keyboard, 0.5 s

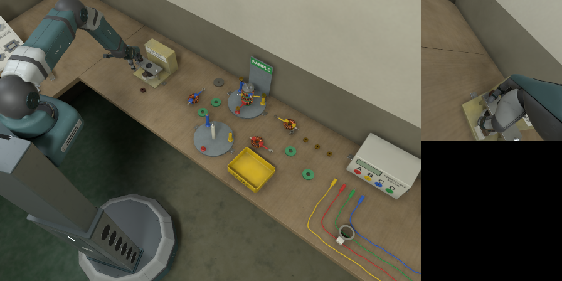R -422 1189 1183, 0 100 0, 24 0 97, 23, tips 16 18 124, 16 68 125, 6 43 74. Base. Camera 1279, -4 85 52, 100 5 0

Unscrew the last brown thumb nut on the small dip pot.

> d11 w19 z6 index -1 8 1 B 0 0 -0.1
